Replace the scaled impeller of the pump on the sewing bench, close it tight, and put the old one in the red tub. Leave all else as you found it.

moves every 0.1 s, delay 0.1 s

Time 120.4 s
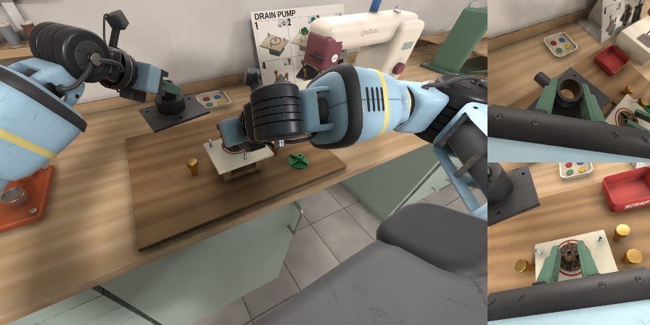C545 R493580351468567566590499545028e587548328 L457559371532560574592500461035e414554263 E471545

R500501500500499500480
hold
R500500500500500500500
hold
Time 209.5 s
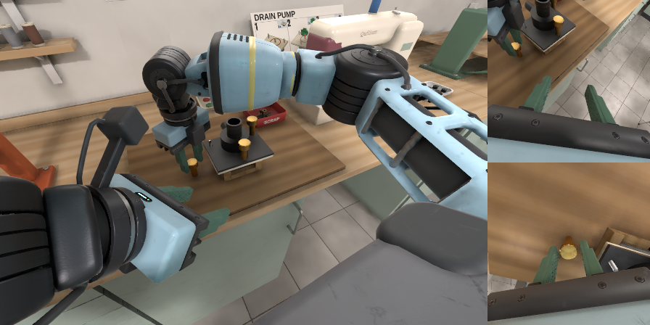C545 R468593339501600500555500583036e545538330 L487564293540568562584500445056e398565250 E471545

R500500500500500500483
hold
hold
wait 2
R500500500500500501492
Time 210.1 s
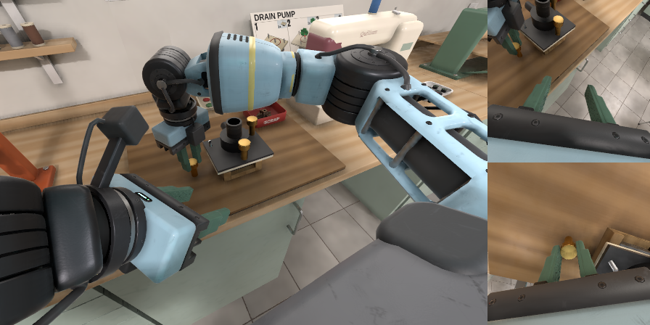C545 R468593339501600500555500583025e545538330 L487564293540568562584500445056e398565250 E471545

hold
R500500500500500500500
hold
R500499500
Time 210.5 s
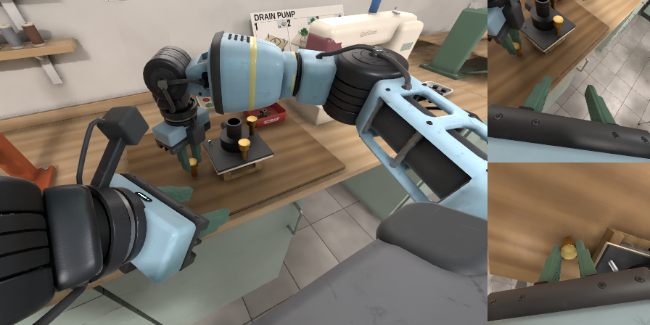C545 R468593339500600500555500583025e545538330 L487564293540568562584500445056e398565250 E471545

R500490500
R500478500500499500500
R500464499500492500500
R502455500500484500500
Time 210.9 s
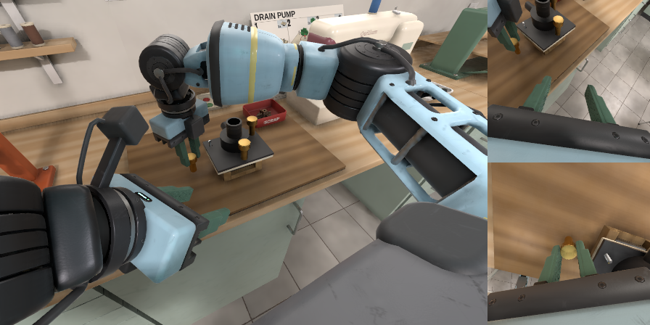C545 R468585339500600500551500586025e545534330 L487564293540568562584500445056e398565250 E471545

R507454505500481500500e503476497
R514460511500481500500
R522476518500481500500
R525493522500481500500
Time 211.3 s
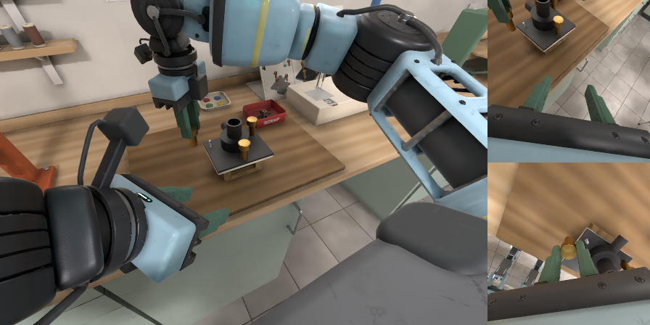C544 R474569344500600500525500597025e549527329 L487565293540568562584500445056e398565250 E471545

R518504517500481500500
R508508508500482500500
R502506502501488500500
hold
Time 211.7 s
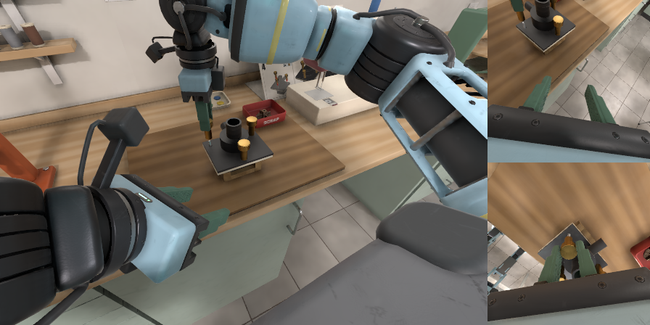C545 R479571348500600500502500600025e553529330 L487565293540568562584500445056e398565250 E471545

hold
R500500500
hold
R500502500
R500504500
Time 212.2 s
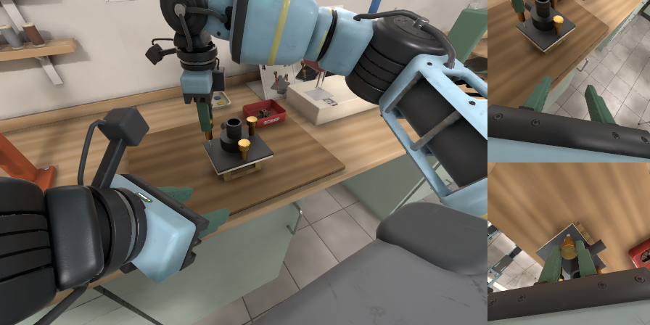C545 R479571349500600501500499600025e553529330 L487565293540568562584500445056e398565250 E471545

R501505500
R501505500
R500505500
R500505500
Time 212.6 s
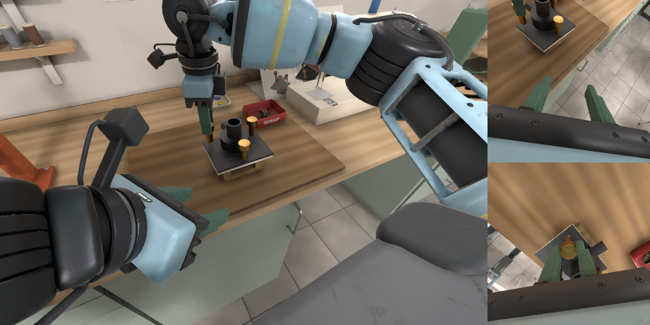C545 R479574349500600501500499600025e554530330 L487565293540568562584500445056e398565250 E471545

R500505500
R500505500
R500505500
R500504500
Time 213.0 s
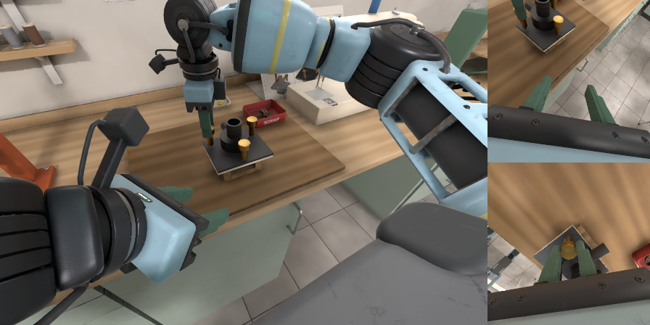C545 R479576348500600500500500600025e554531330 L487565293540568562584500445056e398565250 E471545

R500502500
hold
R500500500
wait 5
R501500500500500500515
R501500500500500500508
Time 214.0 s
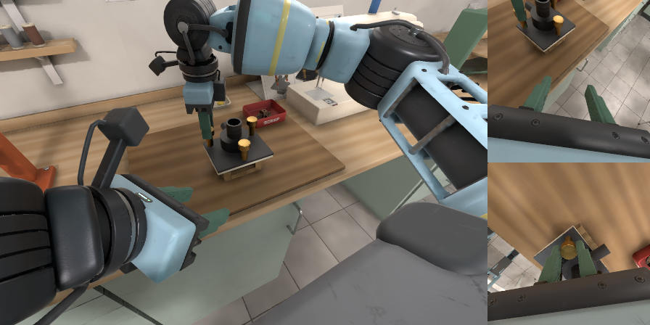C545 R479576348500600501500499600026e554532331 L487565293540568562584500445056e398565250 E471545

hold
hold
R499500500500498500500
R500500500500482500500
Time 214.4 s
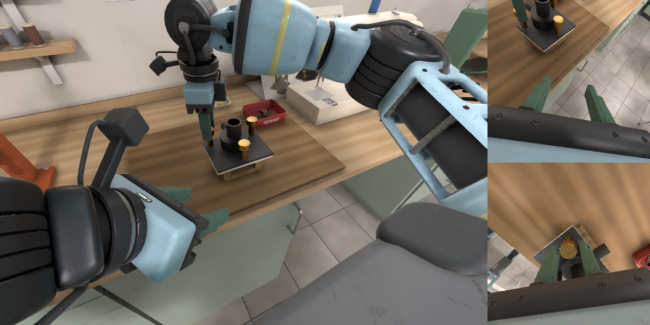C545 R479576348500600501500499600033e554532331 L487565293540568562584500445056e398565250 E471545

R500500500500462500500
R500500500500452500500
R500500500500451499500
R500500500500451499500
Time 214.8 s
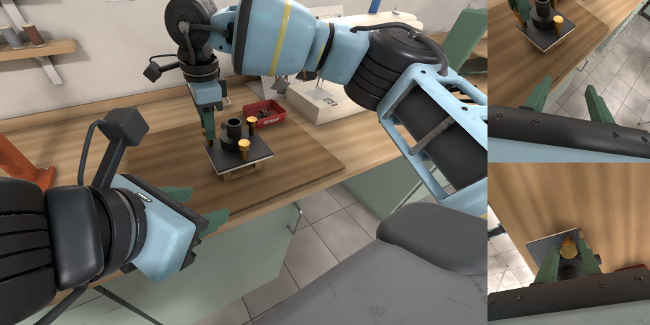C545 R479576348500600500455499590033e554533331 L487565293540568562584500445056e398565250 E471545

R500500500500451500500
R500500501500451500500
R501500501500451500500e501500500
R500500500500450500500
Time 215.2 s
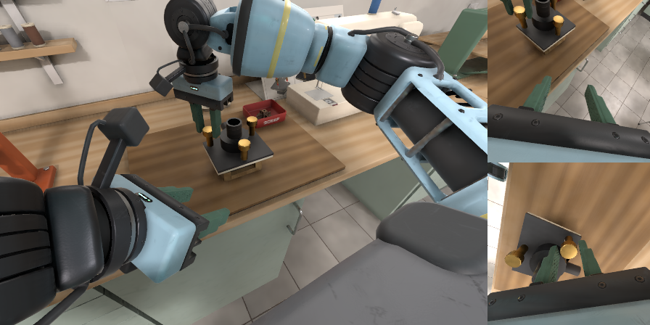C545 R479576349500600500407500537033e553534331 L487565293540568562584500445056e398565250 E471545

R500500500500450500500
R500500500500451500500
R500500500500451500500
R500500500500451500500
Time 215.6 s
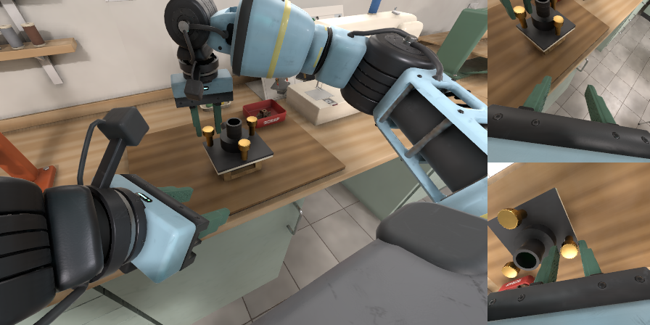C545 R479576349500600500406500465033e553534331 L487565293540568562584500445056e398565250 E471545

R500500500500453500500e499499500
R500500500501469500500
R500500500501491500488
R500501500500519500500
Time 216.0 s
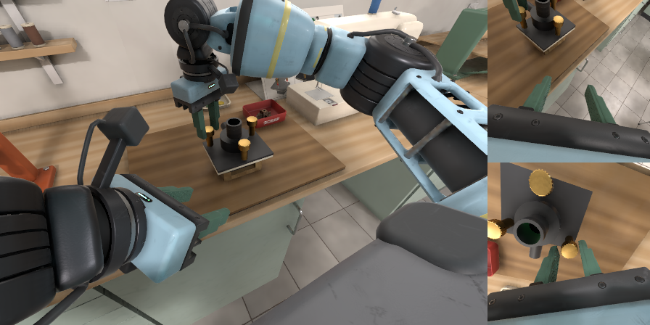C545 R479576349500600500445500416033e554535331 L487565293540568562584500445056e398565250 E471545

R500500500499542500500
R501500501500554500500
R501501501500556500500
R501501501500556500495
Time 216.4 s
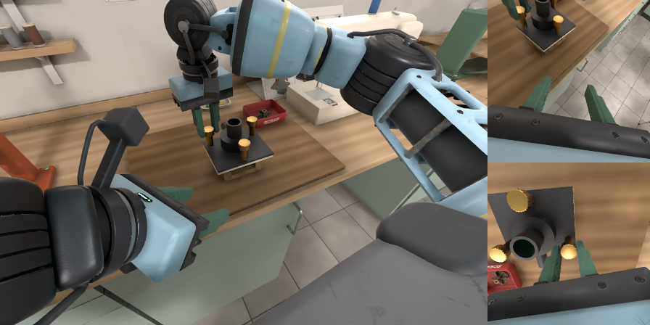C545 R479576348500600500412500453025e553535331 L487565293540568562584500445056e398565250 E471545

R501501501500557500500e502494499
R501501501500557500500
R501501501500556500500
R501501501500556500500
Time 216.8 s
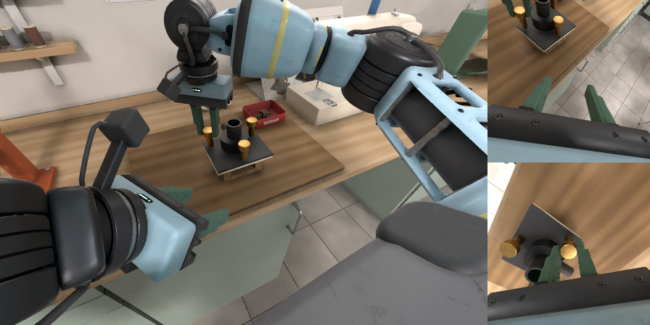C544 R479577349500600500410500544025e553534331 L487565293540568562584500445056e398565250 E471545

R501501501500556500500
R501501501500556500500
R501501501500556500500
R501501501500556500500
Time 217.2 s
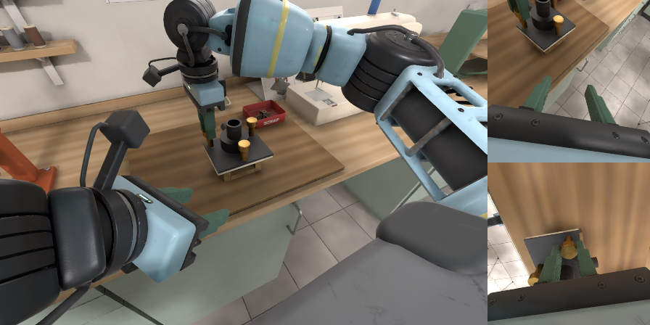C544 R479577349500600500472500596025e553533331 L487565293540568562584500445056e398565250 E471545

R501501501500556500500
R501501500500556500500e503494499
R501501500500556500500
R501501500500556500500
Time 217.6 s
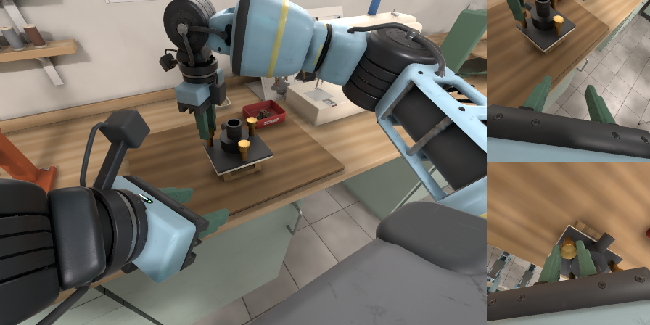C545 R479577349500600500552500585025e554531331 L487565293540568562584500445056e398565250 E471545

R501501500500556500500
R501501500500556500500
R501501500500556500500
R501501500500556500500
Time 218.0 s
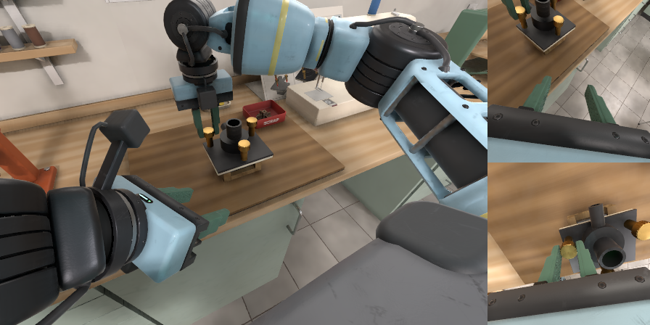C545 R479577349500600500598499519025e554530330 L487565293540568562584500445056e398565250 E471545

R501501500500556500500
R500501500500556500500e502494499
R500501500500556500500
R500501500500556500500
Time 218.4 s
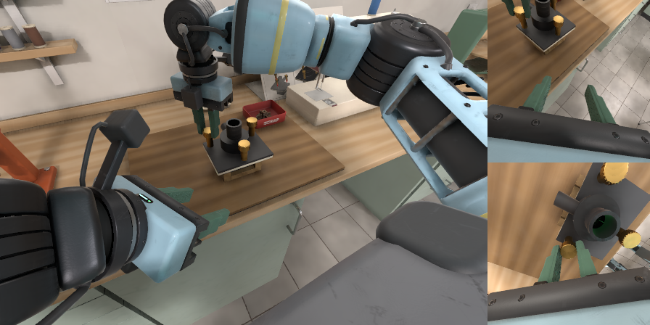C545 R479577349500600500586500449025e554529330 L487565293540568562584500445056e398565250 E471545

R500501500500554500500
R500501500500535500500
R500501500500513500500
hold
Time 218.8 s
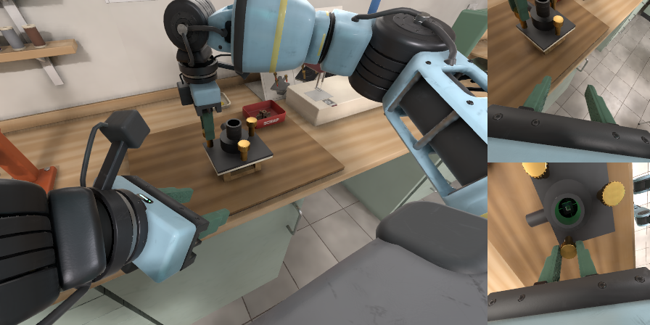C545 R479577349501600500531500405025e554528330 L487565293540568562584500445056e397565250 E471545

hold
R500501500500477500515
R500501500500454500508
R500500501500444501500
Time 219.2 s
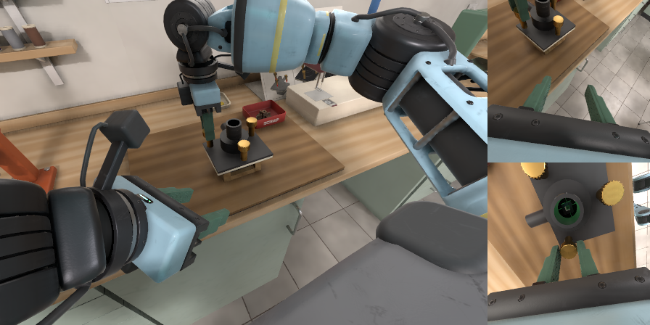C545 R479578349501600500550500413039e554529330 L487565293540568562584500445056e397565250 E471545

R500500500500444501500e501502501
R500500500501444500500
R500499500501444500500
R500499500500444500500
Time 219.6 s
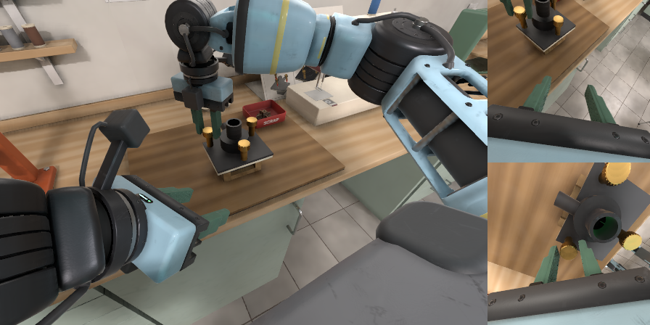C545 R479577349500600500598500479033e554530330 L487565293540568562584500445056e398565250 E471545

R500500500500444500500
R500501500500444500500
R500500500500444500500
R500500500501444500500e501499500
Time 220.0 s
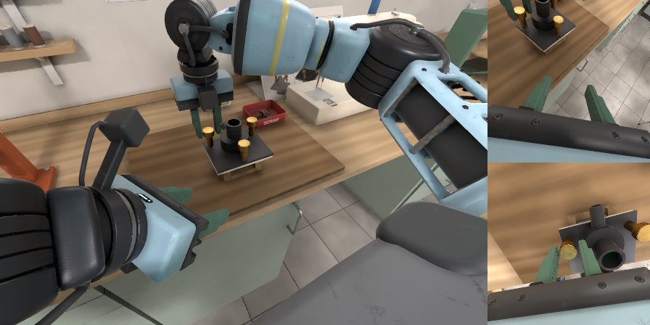C545 R479577349500600500587500550033e554531331 L487565293540568562584500445056e398565250 E471545

R500500500501444500500
R500500500500445500500
R500499500500445500500
R500501500500444500500
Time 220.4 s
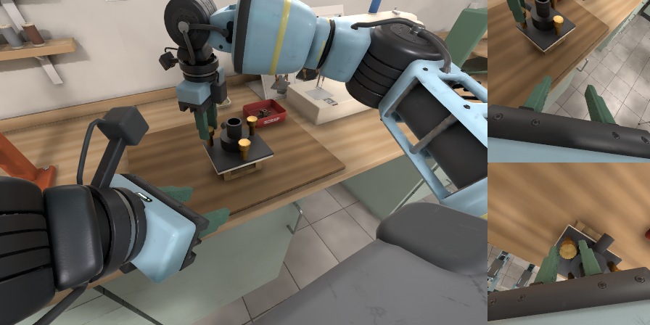C545 R479576348500600500512500599033e554532331 L487564293540568562584500445056e398565250 E471545

R500500500500444500500
R500500500500444500500
R500500500500444500500e500500500
R500500500500444500500
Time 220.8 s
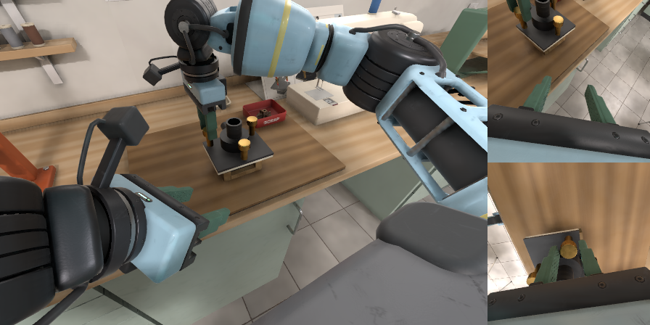C545 R479576348500600500434500575033e554533331 L487564293540568562584500445056e398565250 E471545

R500500501500444500500
R500500500500444500500
R500500500501444500500
R500500500501444500500
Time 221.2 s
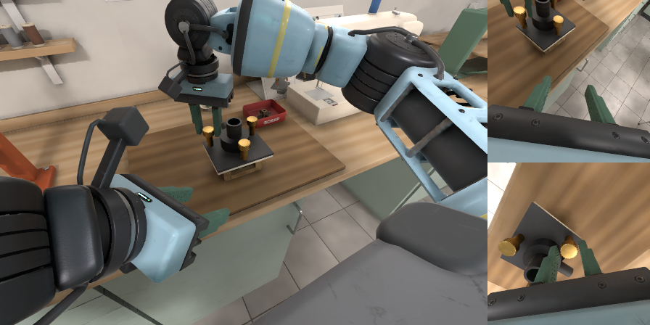C545 R479576349500600500401500512033e554534331 L487565293540568562584500445056e398565250 E471545

R500500500500444500500e499499500
R500500500500444499500
R500500500500448500500
R500501500500468500500
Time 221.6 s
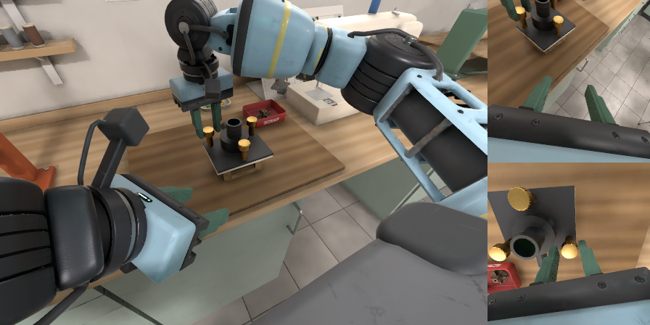C545 R479577349500600500425500434033e553534331 L487565293540568562584500445056e398565250 E471545

R500500500500492500488
R500500500500521500500
R500500500500544500500
R500500501500555500500
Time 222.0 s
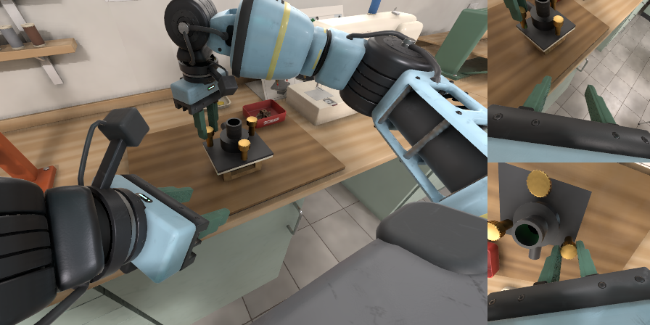C545 R479577348500600500436500424025e553535331 L487565293540568562584500445056e398565250 E471545

R500500501500556500500
R500500501500556500495e502494499
R501500501500556500500
R501500501500556500500
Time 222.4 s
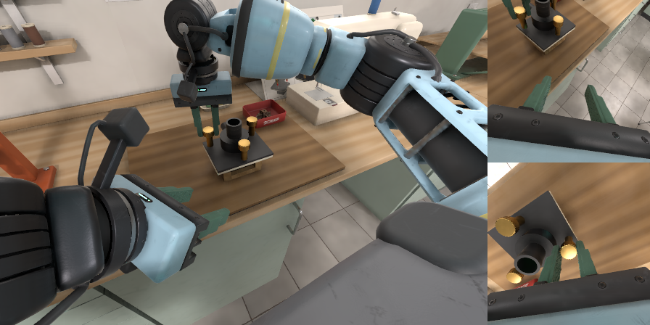C545 R479577349500600500400500495025e553534331 L487565293540568562584500445056e398565250 E471545

R500500501500556500500
R500500501500556500500
R500500501500556500500
R501500501500556500500
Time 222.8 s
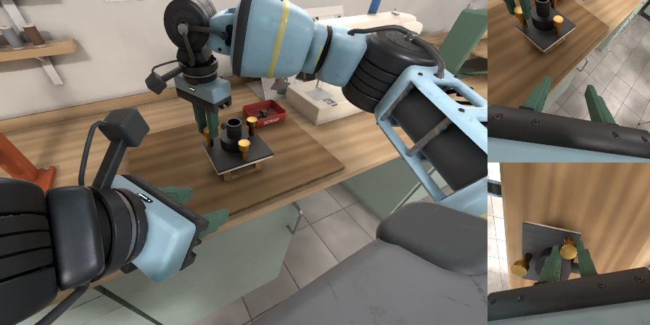C544 R479577349500600500437500578025e553533331 L487565293540568562584500445056e398565250 E471545

R501500501500556500500
R501500501500556500500
R500500501500556501500e500495500
R500500501500556501500
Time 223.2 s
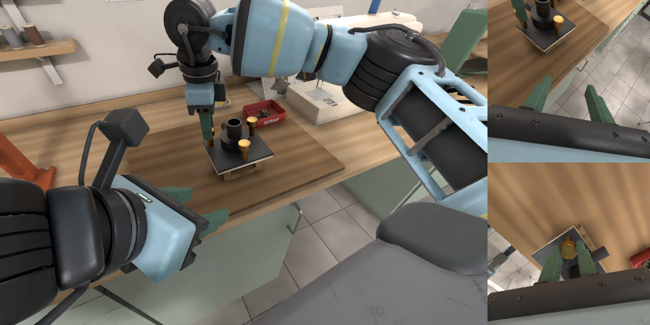C545 R479577349501600500504500600025e554533331 L487565293540568562584500445056e398565250 E471545

R500500501500556500500
R500500501500556500500
R500500501500557500500
R500500501500556500500
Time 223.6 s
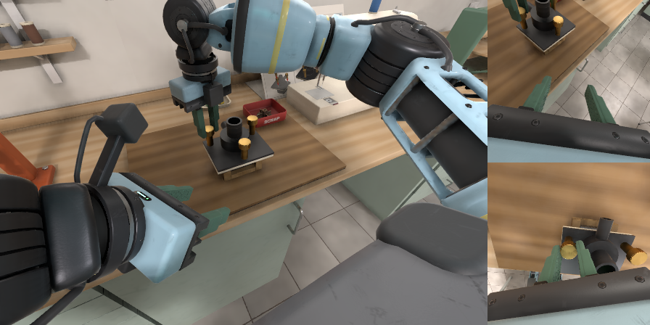C544 R479576348500600500583499555025e554530330 L487564293540568562584500445056e398564251 E471545

R500500501500556500500
R500500501500556500500e502494499
R500500501500556501500
R500500501500556501500
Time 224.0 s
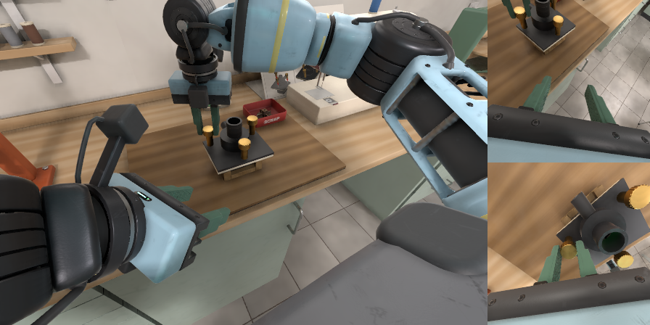C545 R479577348500600500597500476025e554529330 L487564293540568562584500445056e398565250 E471545

R500500501500556500500
R500500500500556500500
R500500500500552500500
R500500501500533500500
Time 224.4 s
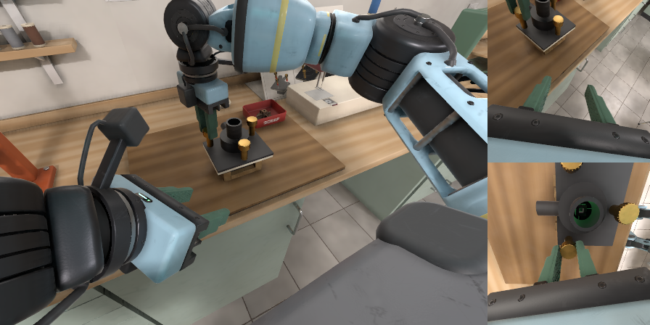C545 R479577348500600500547500412025e554528330 L487565293540568562584500445056e398565250 E471545

R500500501500512500500
hold
hold
R500500500500477500515
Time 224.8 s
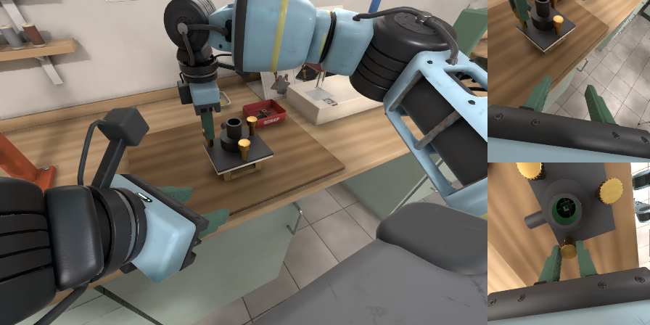C544 R479577349500600500530500404025e554528330 L487565293540568562584500445056e398565250 E471545

R500500500500454500508e501501500
R500500501500445500500
R500500500500444500500
R500500499500444500500
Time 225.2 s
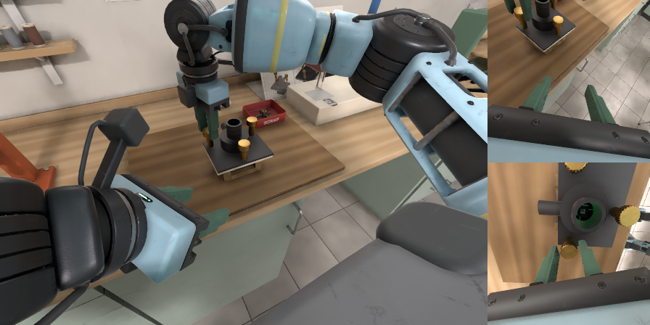C545 R479577349500600500581500441033e554529330 L487565293540568562584500445056e398565250 E471545

R500500500500444500500
R500500500500444500500
R500500500500444500500e501501500
R500500500500444500500
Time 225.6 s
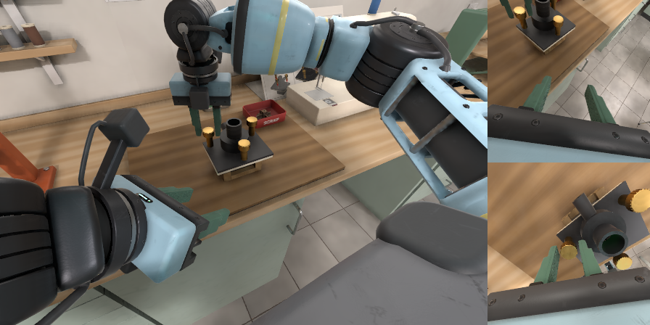C545 R479577349500600500598500520033e554531330 L487565293540568562584500445056e398565250 E471545

R500500500500444500500
R500500500500444500500
R500500500500444501500
R500500500500444501500
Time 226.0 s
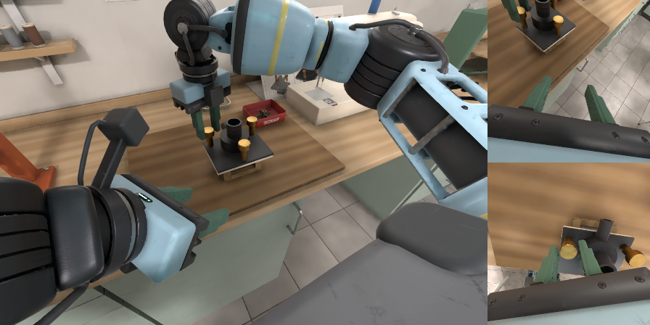C545 R479577349501600500559500581033e554532331 L487565293540568562584500445056e398565250 E471545

R500500500501444500500e501500500
R500501500501444500500
R500500500500444500500
R500500500500444500500
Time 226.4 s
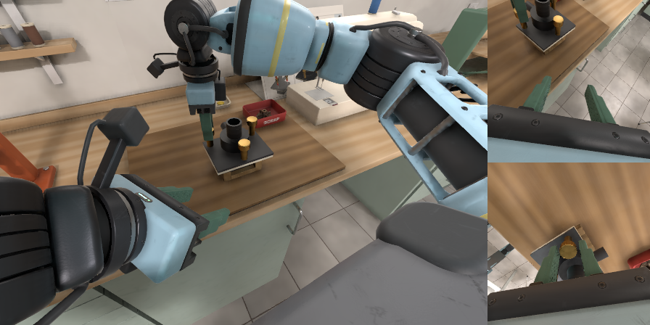C545 R479577349500600500470500595033e554533331 L487564293540568562584500445056e398565250 E471545

R500500500500445500500
R500500500500445500500
R500500500500444500500e499499500
R500500500500444500500
